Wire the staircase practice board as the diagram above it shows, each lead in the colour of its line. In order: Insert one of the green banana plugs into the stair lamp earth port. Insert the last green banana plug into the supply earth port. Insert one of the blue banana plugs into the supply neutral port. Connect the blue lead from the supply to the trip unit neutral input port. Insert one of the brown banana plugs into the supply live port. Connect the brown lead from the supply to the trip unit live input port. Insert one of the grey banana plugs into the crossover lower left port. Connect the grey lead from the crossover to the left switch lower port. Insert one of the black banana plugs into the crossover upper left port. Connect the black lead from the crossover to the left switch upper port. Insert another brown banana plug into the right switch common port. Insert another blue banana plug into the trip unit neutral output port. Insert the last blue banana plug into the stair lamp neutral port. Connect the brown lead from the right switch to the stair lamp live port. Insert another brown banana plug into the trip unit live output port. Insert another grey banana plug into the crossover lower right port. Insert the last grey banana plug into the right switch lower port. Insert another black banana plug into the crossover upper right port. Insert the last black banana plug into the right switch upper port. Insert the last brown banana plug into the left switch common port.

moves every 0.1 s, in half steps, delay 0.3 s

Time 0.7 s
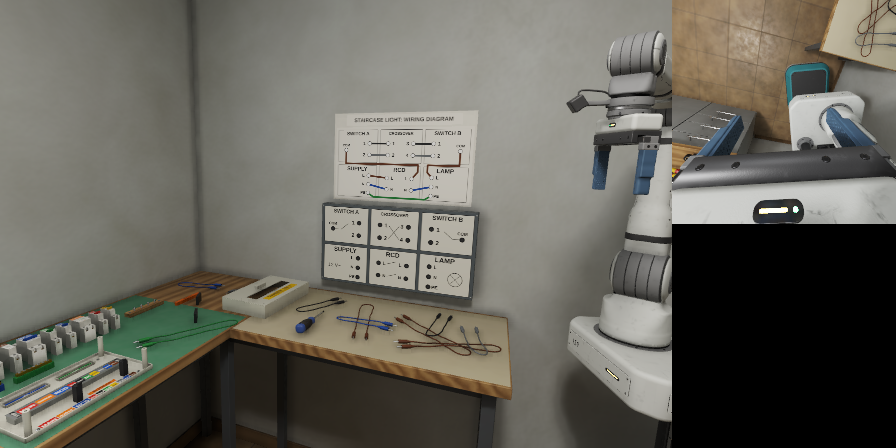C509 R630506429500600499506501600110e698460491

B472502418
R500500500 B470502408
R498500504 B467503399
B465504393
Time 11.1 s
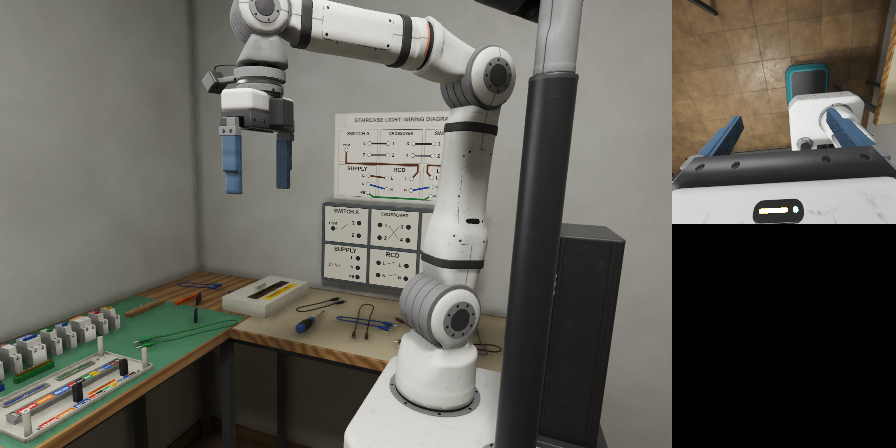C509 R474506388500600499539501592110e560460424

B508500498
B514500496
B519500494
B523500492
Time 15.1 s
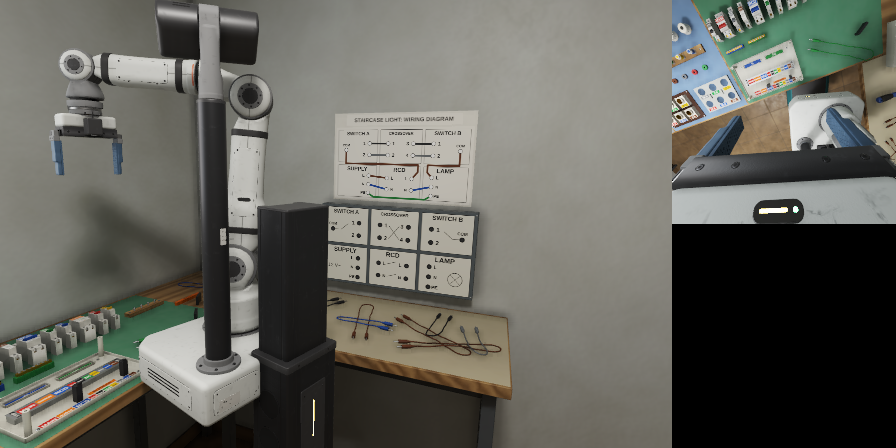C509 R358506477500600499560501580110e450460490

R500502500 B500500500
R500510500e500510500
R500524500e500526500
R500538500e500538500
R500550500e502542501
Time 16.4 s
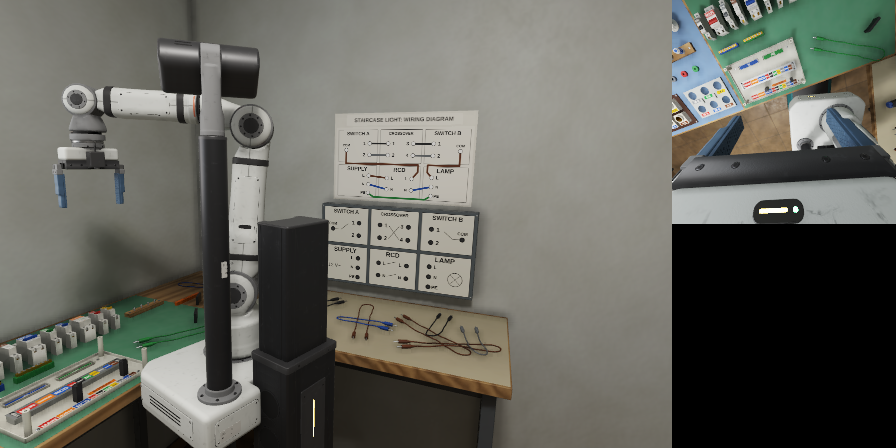C509 R358525476500600499560501580110e450477490

hold
hold
hold
hold
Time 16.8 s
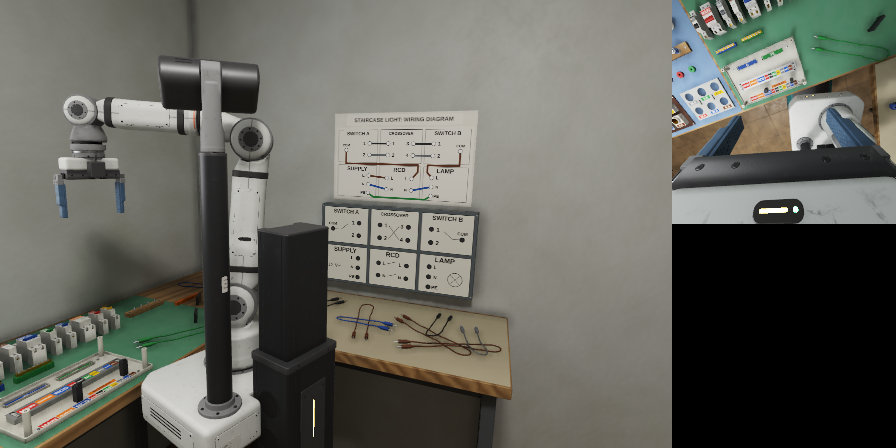C509 R358529476500600499560501580110e450484490

R501512507499494502460
R502528514497488503460
R505552527494478504460
R506574540493468506460
R506594549493460510460
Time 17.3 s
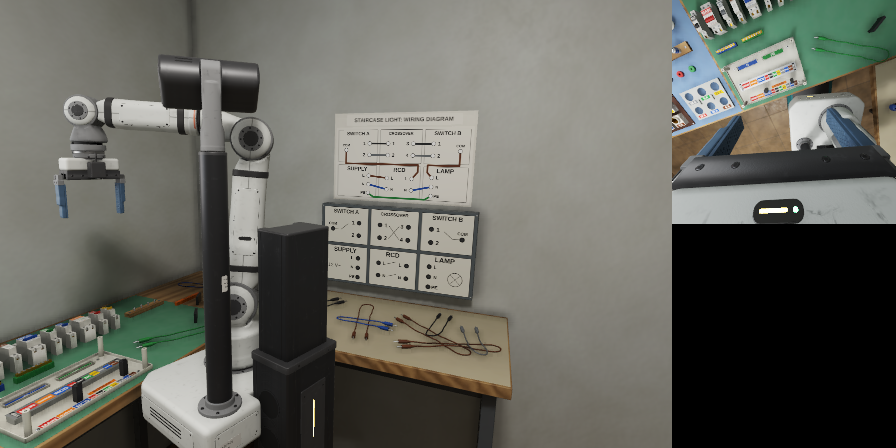C509 R358530477499600499559501581110e451484490

R505606555492454512460
R509612557492452512460
R506612558493452515462
R506610558494450517500
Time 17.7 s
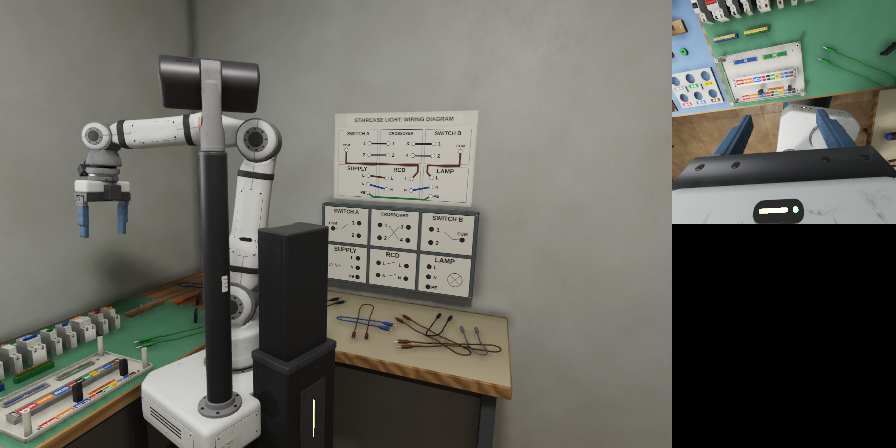C509 R359546485495600493539508592079e455485488

R507610556494450517500
R507610556497452516500
R506610558496454518500
R506610558497452521500
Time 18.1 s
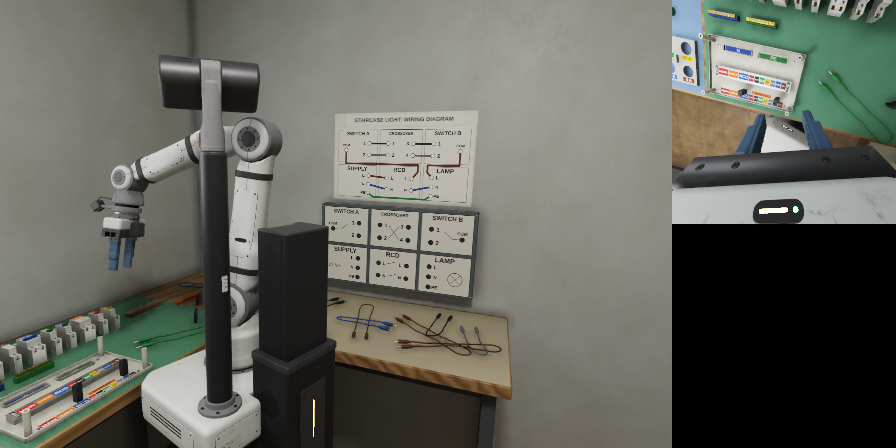C509 R361570498489598484502516599043e453484484

R507610556500454520500
R507606552500458520500
R506600545499462517500
R505586531500472513500
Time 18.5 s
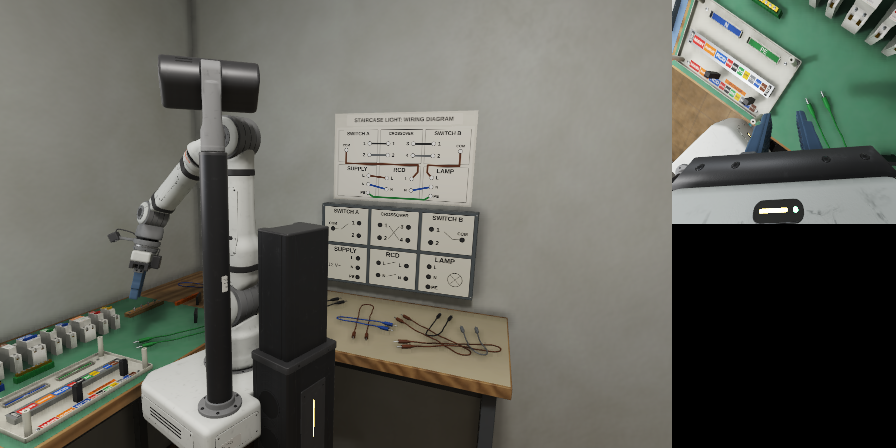C509 R362595511482595475465517592032e438483489

R503568517502482510500
R504544506
R502524501
R500510500
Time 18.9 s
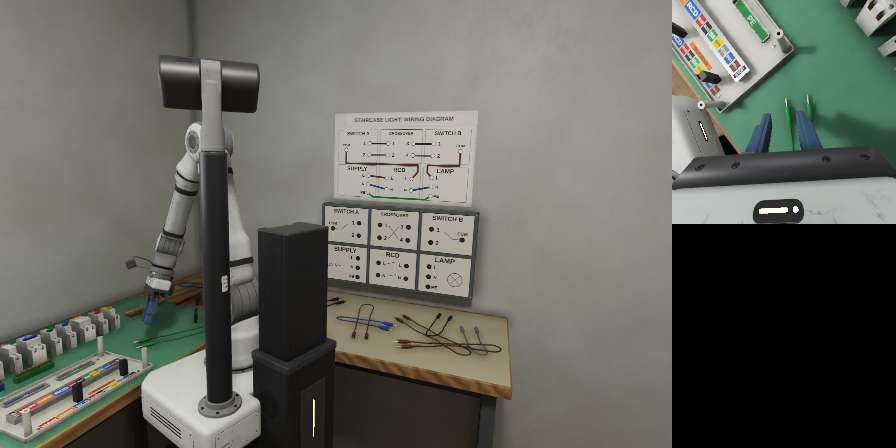C509 R363617520478592469440512579032e418486505

hold
hold
hold
R502504496
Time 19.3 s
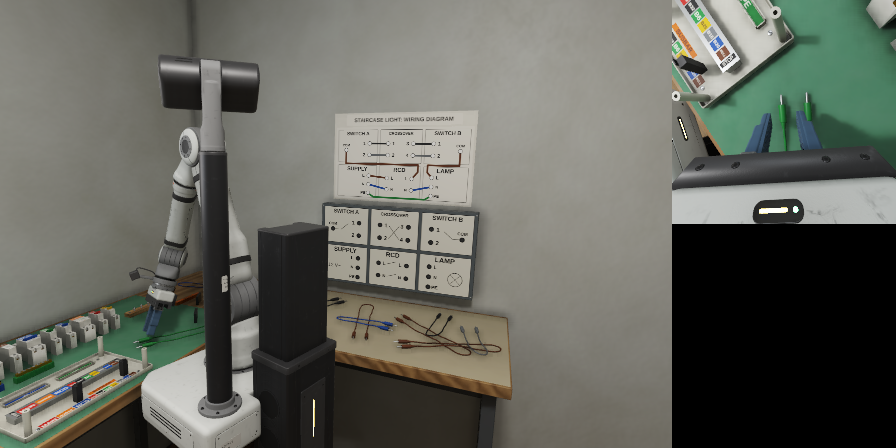C509 R363624521477592469437510577032e413489510

R503510495
R503518495
R503522495
R502520496
R501512498
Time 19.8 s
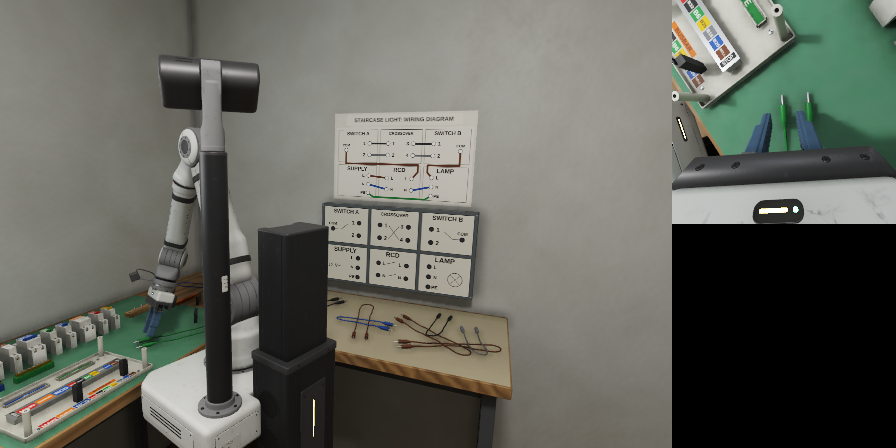C509 R364625521477592469437510577032e412489510

R501506498
hold
R502500501
hold
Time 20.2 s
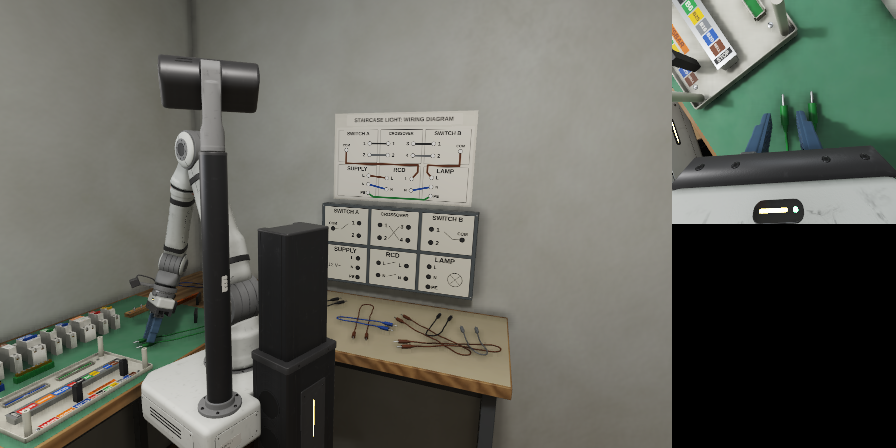C509 R364629520477592469437510577032e409491512

R500500500
R500502500
R500506500
R500508500
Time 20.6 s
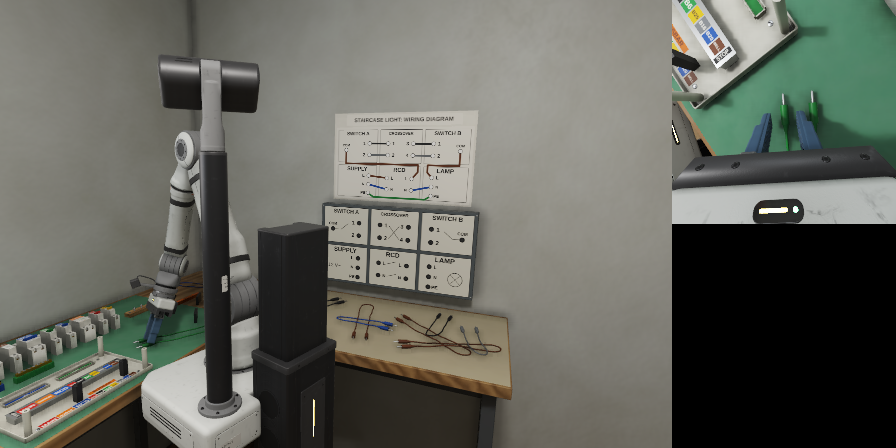C509 R364629520477592469437510577032e409491513

R500508500
R500506500
R500506500
R500508500
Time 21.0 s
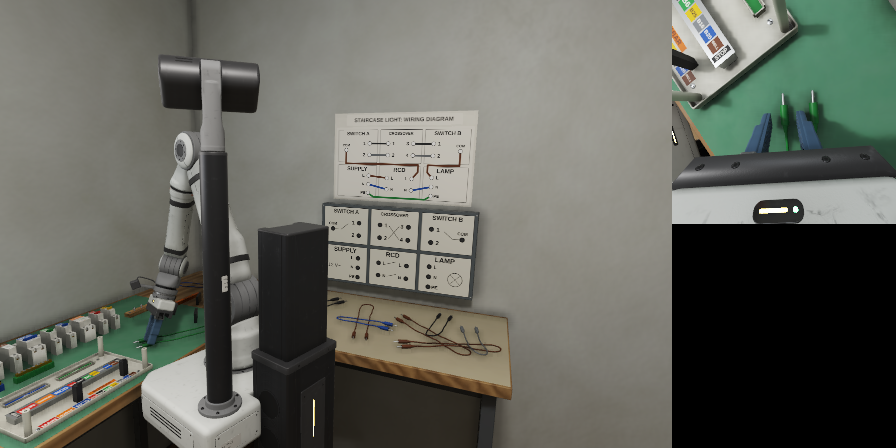C509 R364630520477592469437510577032e408491514

R500508500
R500508500
R500500500
hold
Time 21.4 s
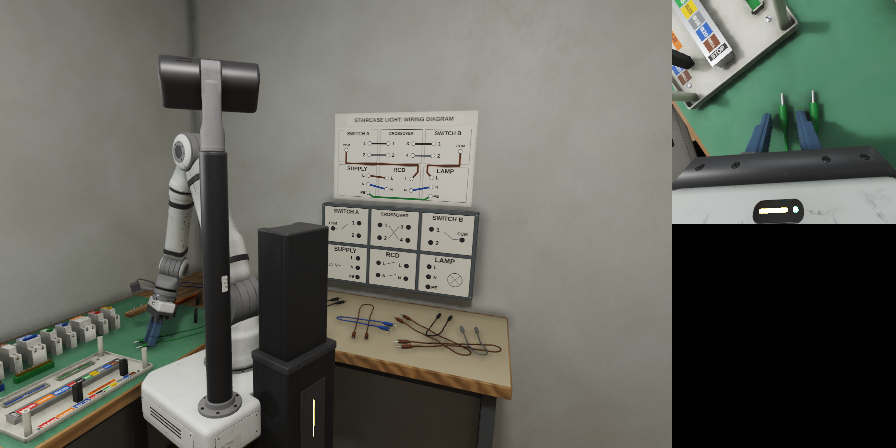C509 R364632520477592469437510577032e407492515

hold
hold
hold
hold
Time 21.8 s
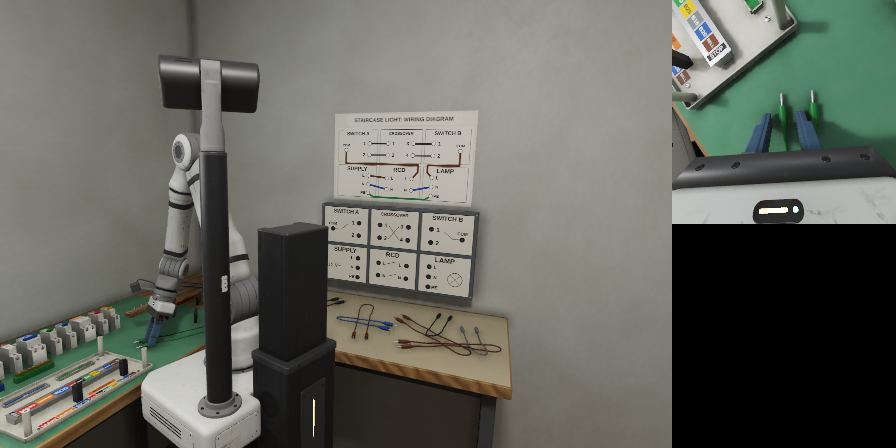C509 R364632520477592469437510577032e407492515

R501500498498498499468
hold
hold
hold
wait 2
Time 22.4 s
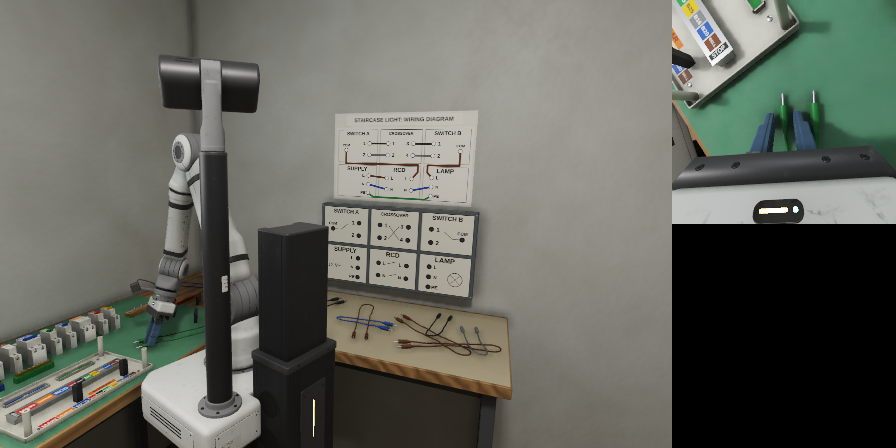C509 R364632520477592468437511577019e406492515

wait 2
R500496500
R499492502
R499486502
R498478504500502500500
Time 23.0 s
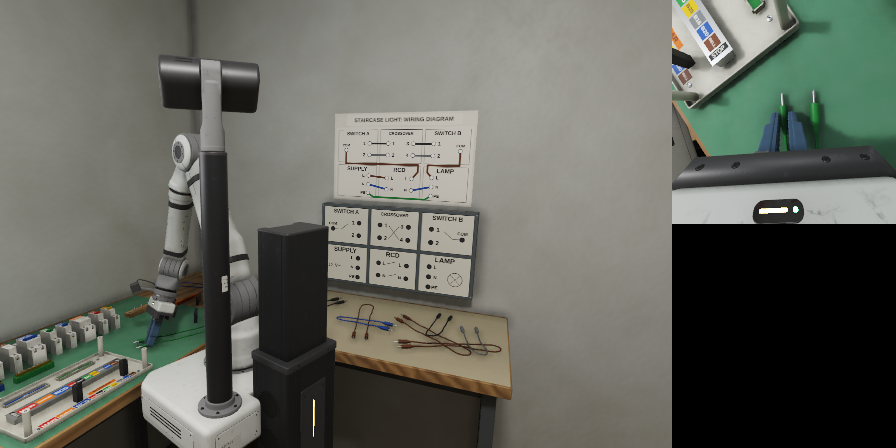C509 R364632520477592468437511577010e406492515

R494468508
R490458511499504502500
R487448514501506503500
R485438517502506501500
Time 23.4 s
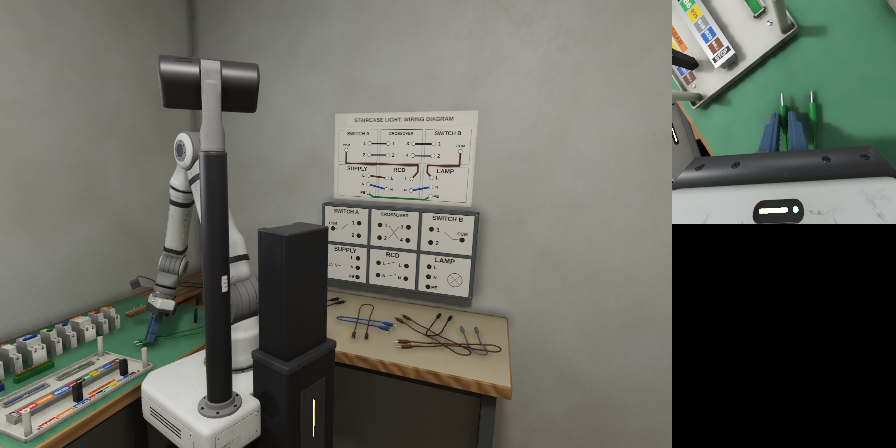C509 R364629520477592468437511577010e409491513

R481426522502508501500
R477416525502510501500
R474406528503512503500
R471396533503512503500
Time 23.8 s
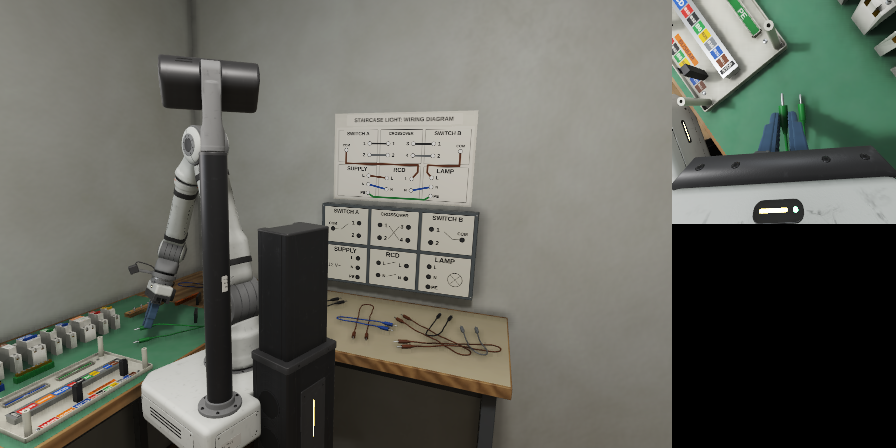C509 R361617523475592470440510579010e417487506

R470386537503514503500
R469378539505516504500
R473372540506518507500
R476368542506520507500
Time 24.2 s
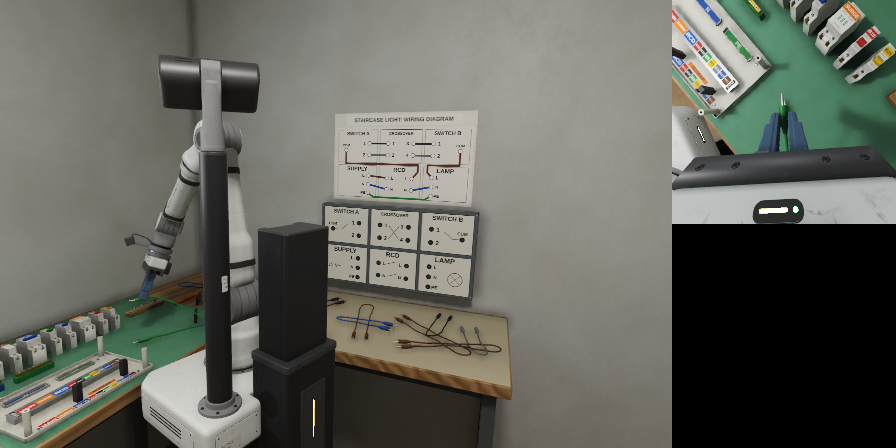C509 R356597529471592474447507584010e428484497

R482366544507520508500
R486364544508520510500
R491362542510522511500
R499362541510522511500
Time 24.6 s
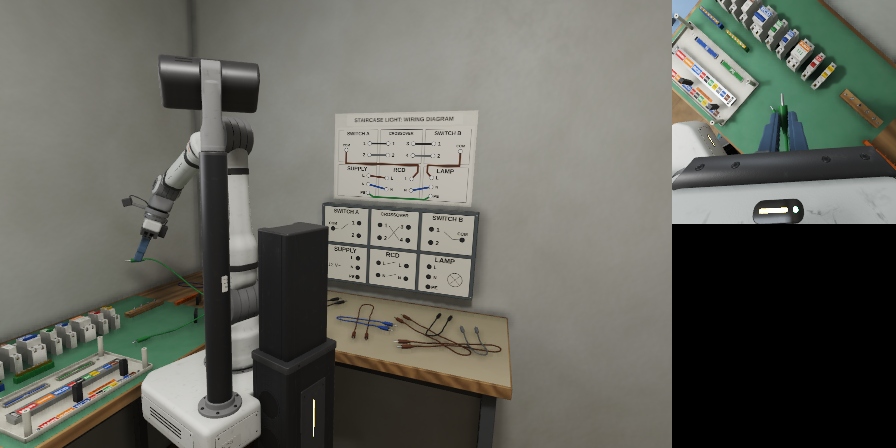C509 R350569538464592482459502591010e436483490

R503364541511522514500
R509364542510522516500
R517362539512524517500
R524362540512524517500
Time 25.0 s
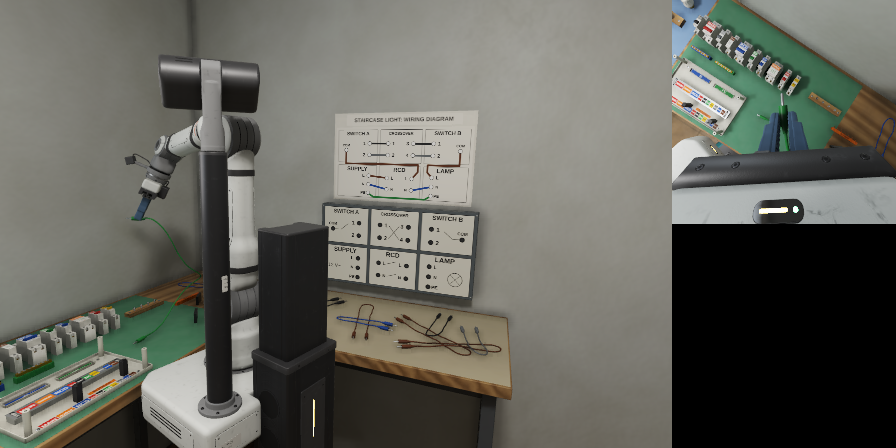C509 R348538547455589495474492596010e442483485

R536370537512524517500
R547380537510526516500
R559388534508528512500
R569398532505530509500
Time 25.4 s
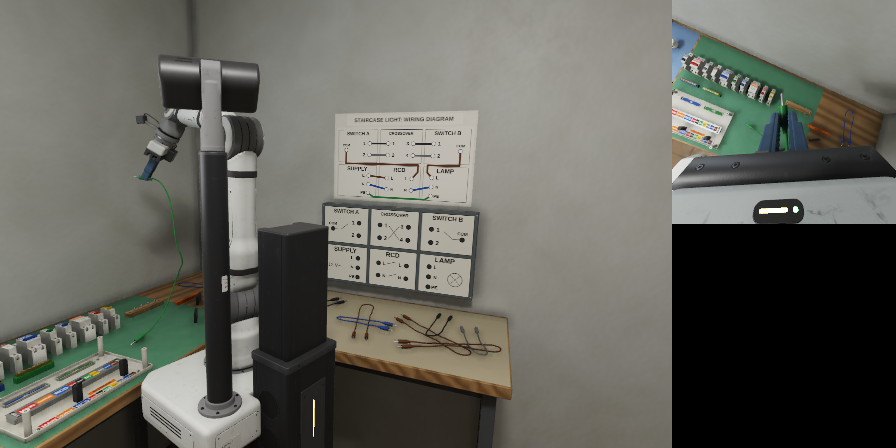C509 R352508556445583511493482598010e444483482

R580410533502530505500
R587420531501532503500
R597432529499534502500
R606442529498536499500
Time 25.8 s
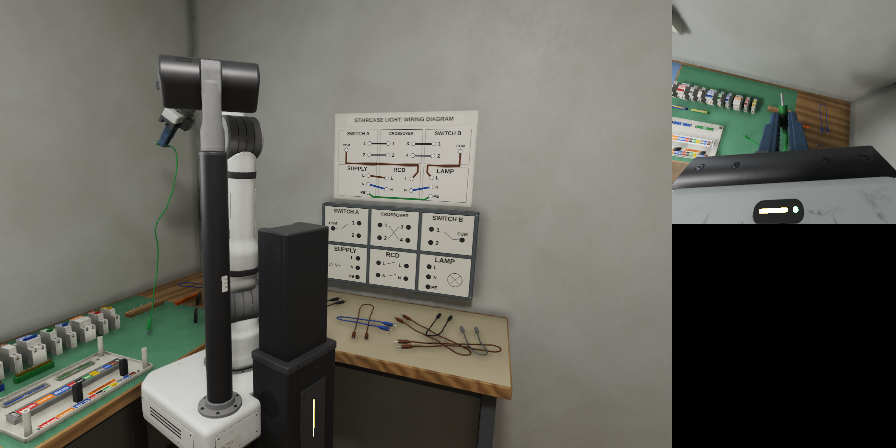C509 R365483563442576527515477596010e444484480

R617454528497540497500
R624464527496542494500
R634474525495544491500
R642484526495548491500
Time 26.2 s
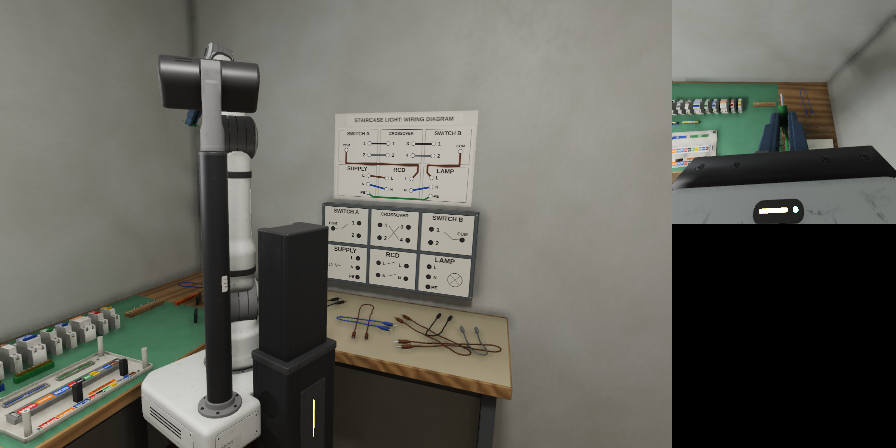C509 R386467570449576541539478589010e442484480

R651492526496550489500
R656496524499552488500
R659498523503552488500
R657498522507552490500
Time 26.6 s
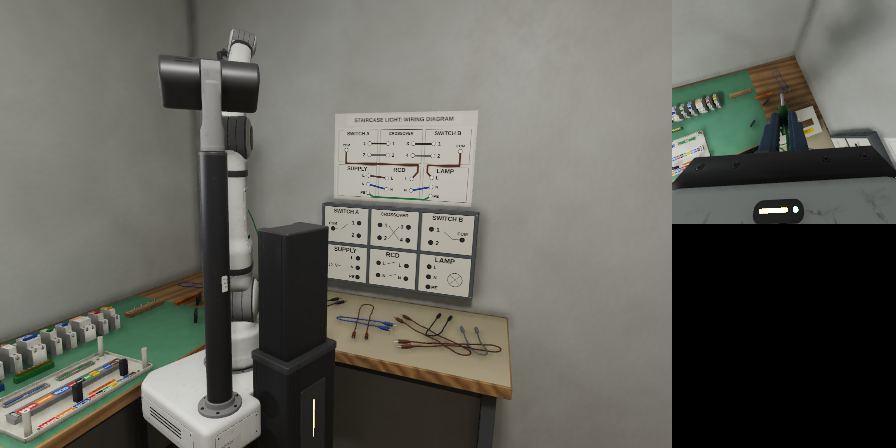C509 R415461575468579553565478572010e439483482

R657496522509552491500
R659496523513550491500
R659494523517550492500
R657494522520550494500
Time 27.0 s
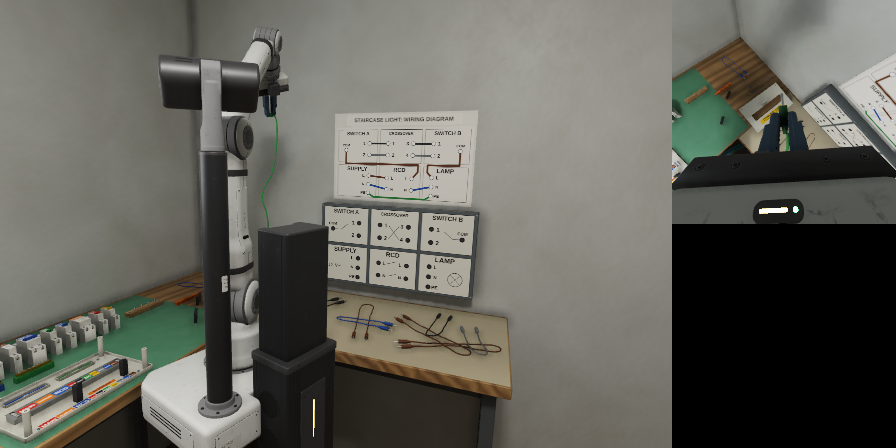C509 R449459580495579561586472542010e438483485

R657494522525546494500
R657494522528544493500
R652500520529542496500
R645508521527536499500
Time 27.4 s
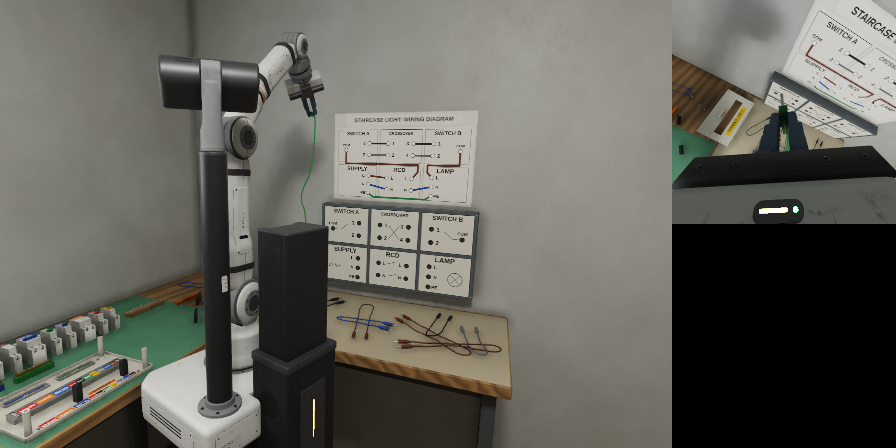C509 R483458585522571567594466504010e439483489

R636518517523532502500
R626532514521528503500
R614546511517522506500
R604556509511518510500
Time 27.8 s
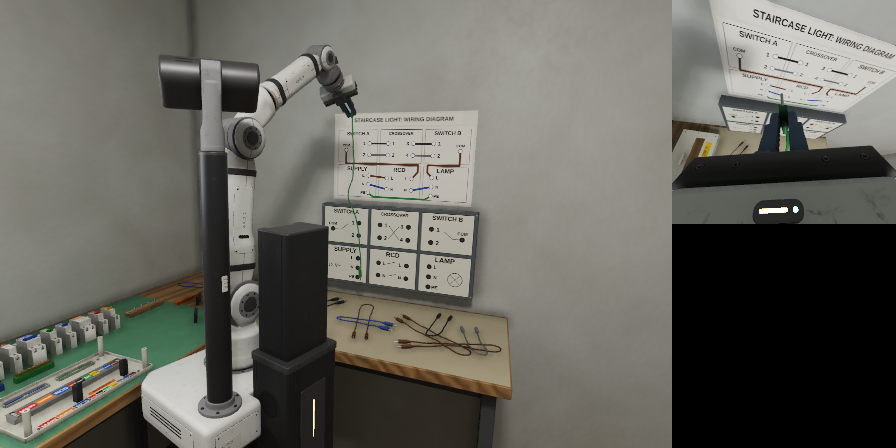C509 R515457589544556570590468469010e443483494

R596570507503516512500
R586584505500512515500
R572596501494508517500
R562604495489506519500
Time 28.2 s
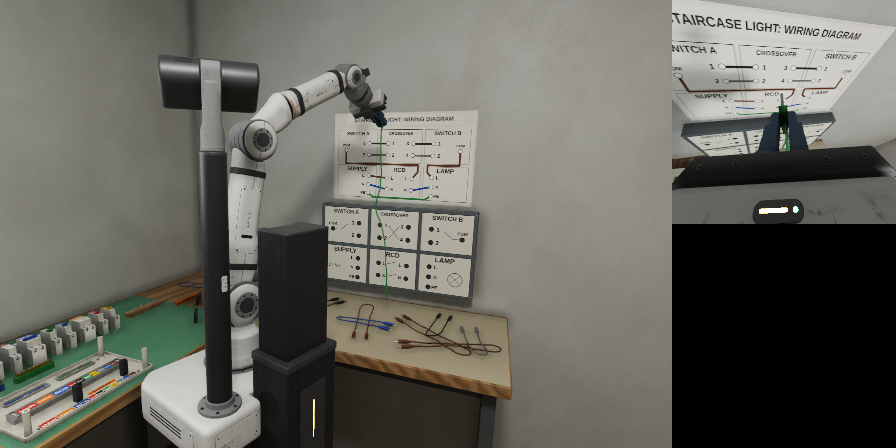C509 R541466591553550568584477451010e450484498

R553618496484504521500
R543628493478500523500
R532638493476496524500
R526644492476494524500
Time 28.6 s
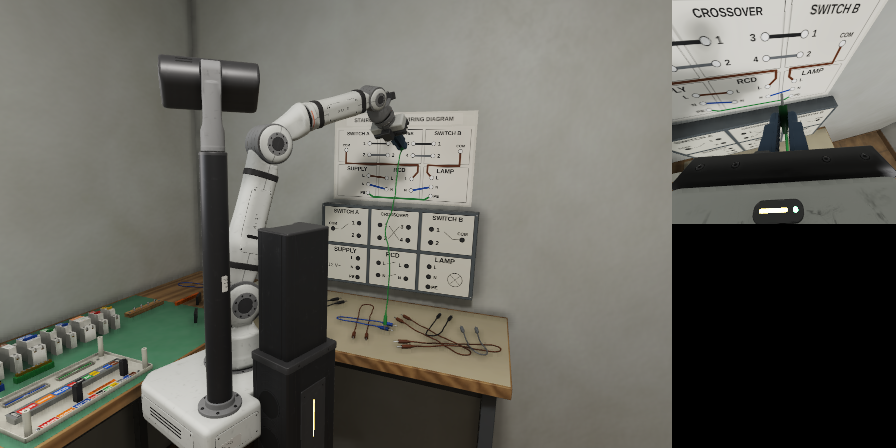C509 R557486592551560562583486446010e459486503

R524648491476492522500
R523648493480492519500
R522648495483494518500
R522646495484494515500
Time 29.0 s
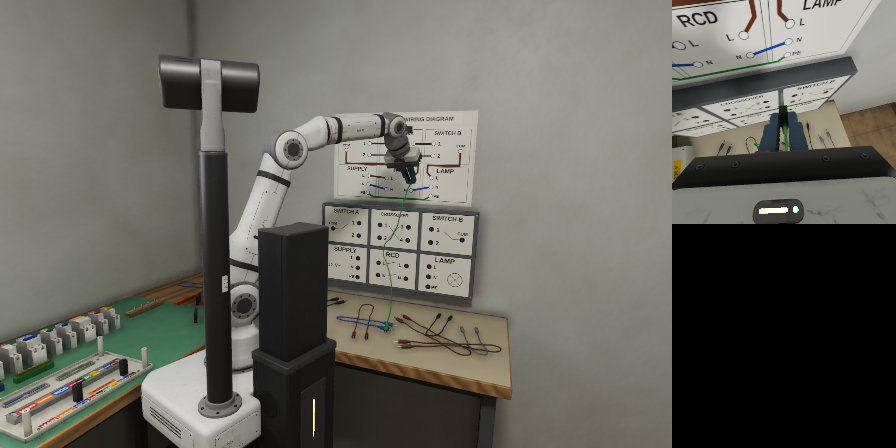C509 R565516590538577551586492449010e468490509

R521644497485492513500
R520642500489492510500
R520636505492494507500
R521626507493494506500
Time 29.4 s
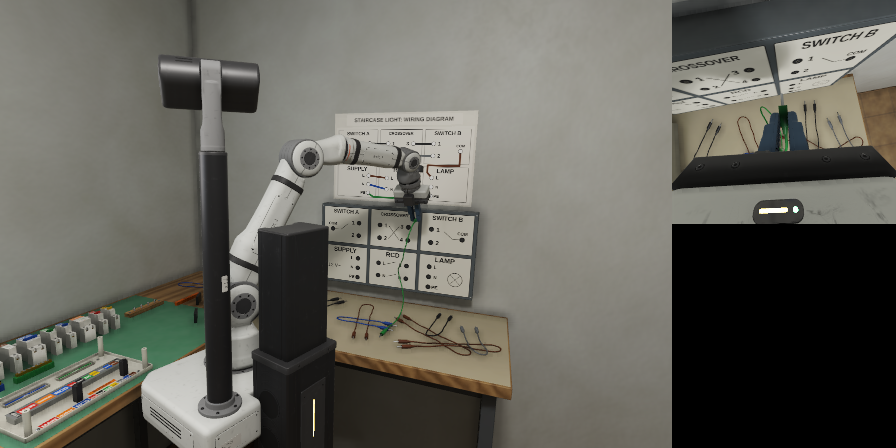C509 R571549589524588541589497455010e479495514

R522616510
R520606514497496501500
R516592512497496501500
R516582512
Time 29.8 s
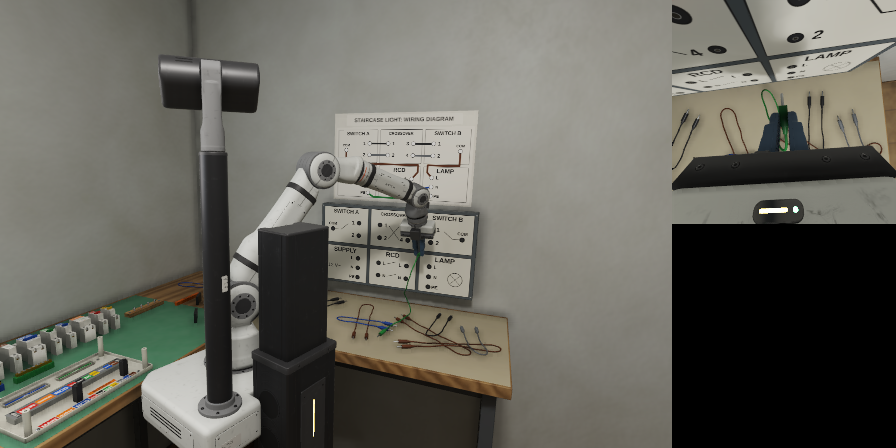C509 R575579590516592535592500460010e489503520

R514572513500498500500
R512560512500496500500
R510548511
R508538510
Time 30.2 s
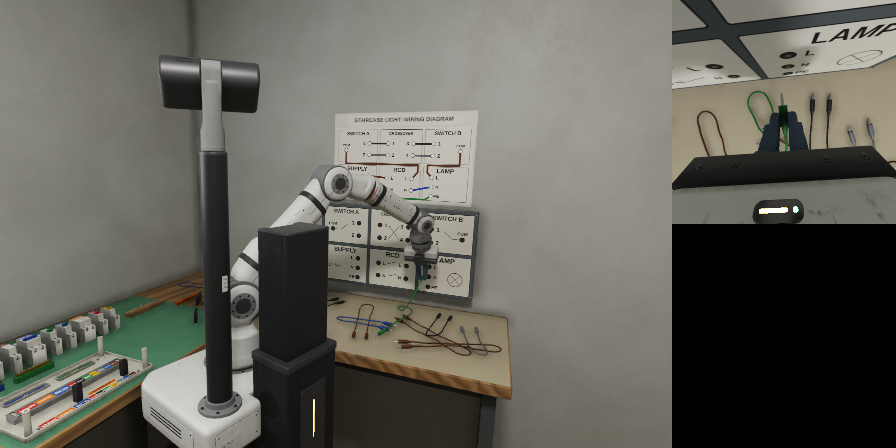C509 R580600593514593534593500462010e498512526

R507526510498500499500
R507516510
R505510509
R502504505
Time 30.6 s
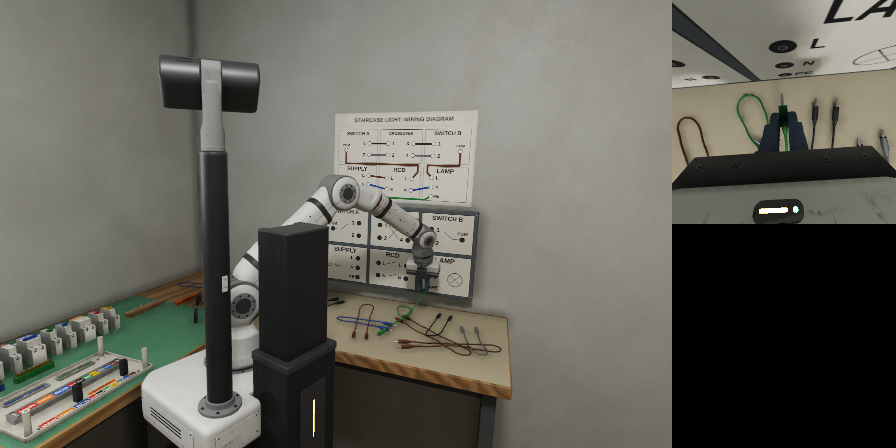C509 R582612595513593534593500464010e503518529

hold
hold
hold
R503496499502500501500
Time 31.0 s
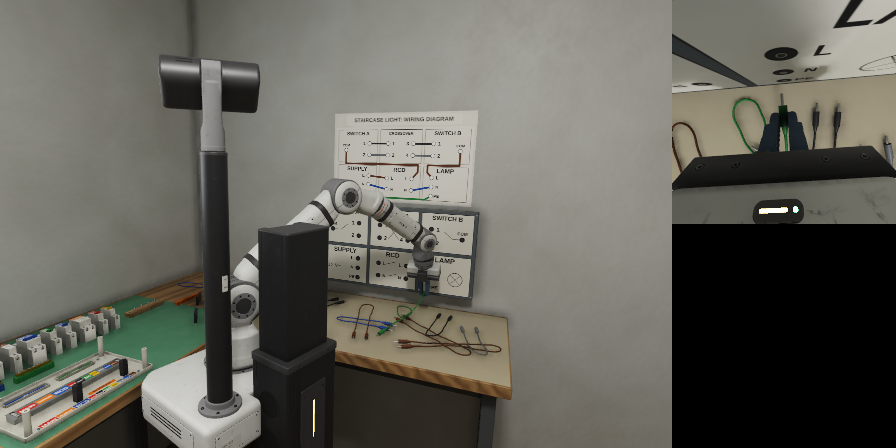C509 R583614597514593533593499464010e504521531

R504490500
R508488502503500499500
R510490507
R508494515
R508498521
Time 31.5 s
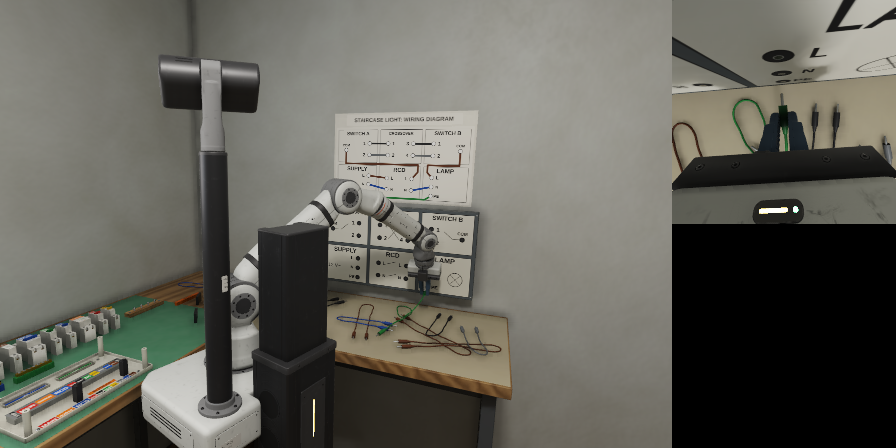C509 R583613597513593534593500464010e504520530

R508500521
R508498521
R513498530
R515500538
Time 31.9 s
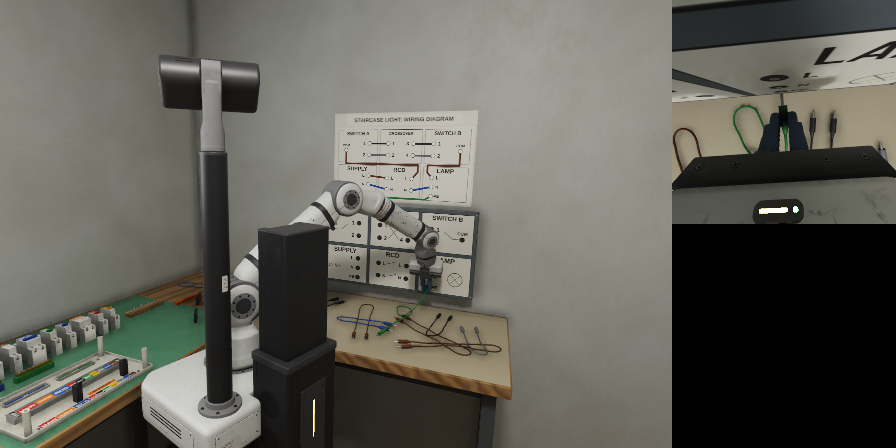C509 R585612600514593535593500464011e505522532

R516500542506502496500
R516500541
R515498538
R515498534
